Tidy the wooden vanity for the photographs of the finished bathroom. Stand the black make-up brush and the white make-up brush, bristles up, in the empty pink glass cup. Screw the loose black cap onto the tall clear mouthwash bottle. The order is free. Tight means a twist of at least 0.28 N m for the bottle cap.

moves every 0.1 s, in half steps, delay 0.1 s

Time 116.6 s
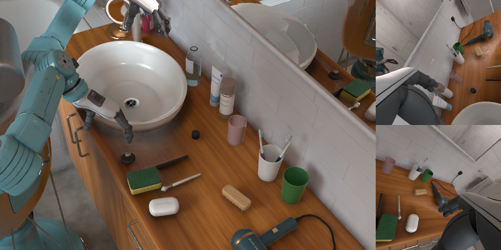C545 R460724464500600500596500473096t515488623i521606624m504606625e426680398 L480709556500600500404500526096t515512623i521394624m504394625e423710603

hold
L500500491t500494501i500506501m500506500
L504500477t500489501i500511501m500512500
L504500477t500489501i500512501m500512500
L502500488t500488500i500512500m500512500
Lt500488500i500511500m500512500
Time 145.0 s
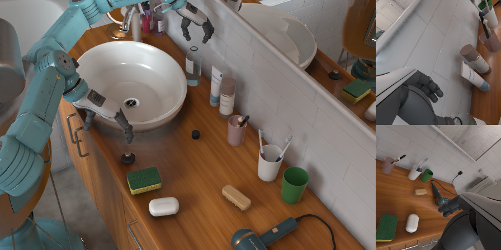C545 R460724464500600500596500474096t515488623i521606624m504606625e426680398 L518744598506599514403503523042t515482625i521425625m504425625e426721604

L494500519514506503500
L498500508
hold
hold
hold
L500526500t500495500i500504500m500505500e486482504
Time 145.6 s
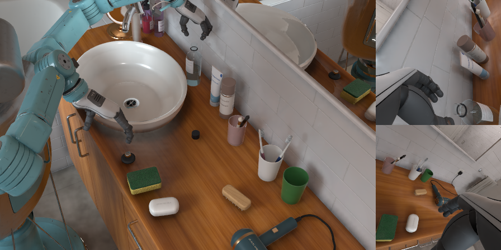C545 R460724464500600500596500474096t515488623i521606624m504606625e426680398 L518744601505598520403500526042t515482625i521425625m504425625e426722604

L500550500498502499500
L499552502i500504500
L499542502t500494499m500501500
L500524500t500499500
hold
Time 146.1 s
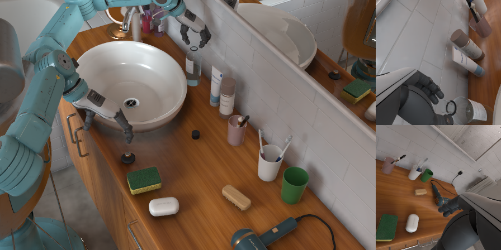C545 R460724464500600500596500474096t515488623i521606624m504606625e426680398 L518754601506598520404500527031t515475624i521429625m504430625e421716604

hold
Lt500498500i500502500m500502500
Lt500495500i500504500m500505500
hold
Lt500495500i500504500m500505500
Lt500496500i500504500m500505500
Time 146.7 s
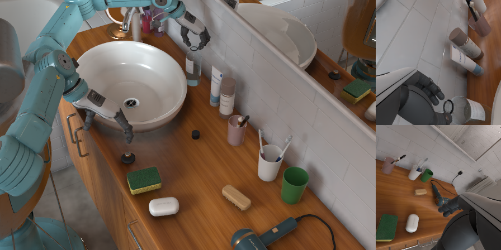C545 R460724464500600500596500474096t515488623i521606624m504606625e426680398 L517754601506598520404500527023t515472624i521433625m504434625e421716604

Lt500496500i500504500m500505500
Lt500496500i500504500m500505500
Lt500501500i500499500m500505500
Lt500501500i500499500m500505500
Lm500505500
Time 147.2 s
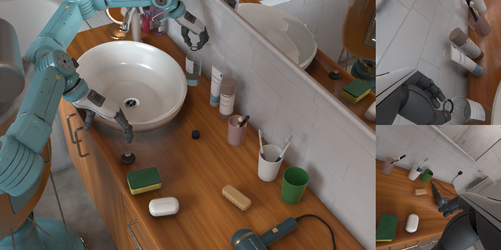C545 R460724464500600500596500474096t515488623i521606624m504606625e426680398 L517754601506598520404500527016t515470625i521436625m504441625e421716604

Lm500505500
Lm500505500
Lt500495499i500501500m500501500
Lt501490498i500504499m500501499
L500496500t501488497i500505499m500501498
